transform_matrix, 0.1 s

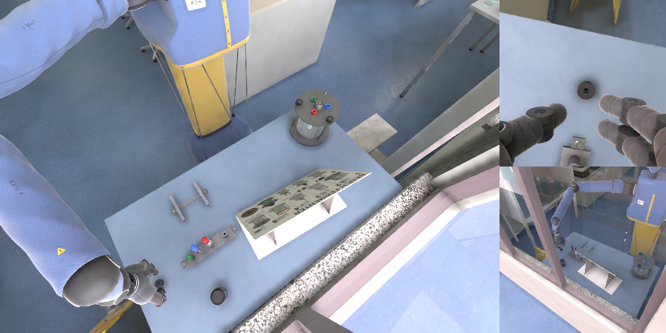R 814 -641 87, 0 0 -100, -99 -16 0, 34, tips 0 -29 177, 15 27 178, -15 27 178. Base. Camera 962 -373 922, -35 24 -90, 55 83 0
matrix: 0.160 -0.987 0.004 0.814 -0.987 -0.160 -0.003 -0.641 0.004 -0.003 -1.000 0.087; gripper: 0.034; thumb: 0.000 -0.029 0.177; index: 0.015 0.027 0.178; middle: -0.015 0.027 0.178
base: 0.000 0.000 0.000

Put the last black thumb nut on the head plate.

matrix: 0.168 -0.986 0.003 0.813 -0.986 -0.168 -0.003 -0.641 0.003 -0.003 -1.000 0.085; index: 0.015 0.026 0.177
